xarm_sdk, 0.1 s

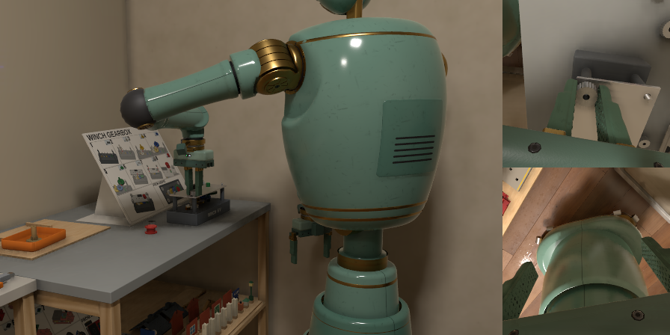R 282 -39 683, 0 0 -100, 0 -100 0, 110. L 394 295 900, 0 0 -100, 85 53 0, 21. Base. Camera -1004 871 1202, 87 -47 -15, -48 -88 0
right.set_servo_cartesian([282.5, -39.2, 682.6, 180.0, 0.0, 0.0])
right.set_gripper_position(850)
left.set_servo_cartesian([394.1, 294.9, 900.3, -180.0, 0.2, 122.1])
left.set_gripper_position(160)
base.move(0.0, 0.0, 0.0)

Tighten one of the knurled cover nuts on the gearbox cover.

right.set_servo_cartesian([282.4, -39.1, 682.7, 180.0, 0.0, 0.0])
left.set_servo_cartesian([394.4, 295.1, 900.9, -179.9, 0.2, 92.3])
left.set_gripper_position(0)
base.move(0.0, -0.1, 0.0)
